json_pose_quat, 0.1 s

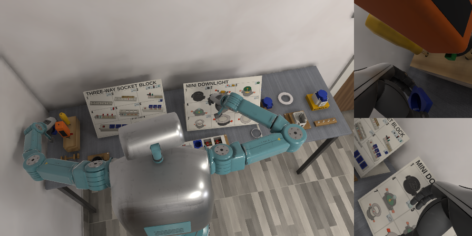R 411 -297 234, 0 0 -100, 94 34 0, 67, tips 15 6 124, 21 88 125, 4 88 125. L 510 609 67, 8 23 -97, -93 36 0, 44, tips 15 -15 124, 21 -74 125, 4 -74 125. Base. Camera -335 -63 1498, 50 -2 -87, -12 -99 -4
{"right": {"position": [0.411, -0.297, 0.234], "rotation": [0.000, 0.573, 0.819, 0.001], "gripper": 0.067, "thumb": [0.015, 0.006, 0.124], "index": [0.021, 0.088, 0.125], "middle": [0.004, 0.088, 0.125]}, "left": {"position": [0.510, 0.609, 0.067], "rotation": [0.100, -0.562, 0.818, 0.071], "gripper": 0.044, "thumb": [0.015, -0.015, 0.124], "index": [0.021, -0.074, 0.125], "middle": [0.004, -0.074, 0.125]}, "base": [0.000, 0.000, 0.000]}

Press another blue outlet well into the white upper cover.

{"left": {"position": [0.485, 0.608, 0.096], "rotation": [0.097, -0.581, 0.805, 0.070], "gripper": 0.030, "thumb": [0.016, -0.027, 0.123], "index": [0.020, -0.066, 0.123], "middle": [0.004, -0.069, 0.124]}}
